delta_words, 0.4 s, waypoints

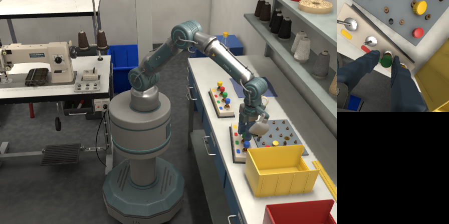R 344 947 1198, -1 100 0, 36 0 -93, 33. Camera 1025, 0 56 83, 100 0 0

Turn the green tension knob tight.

R right 9 away 11 ccw 56
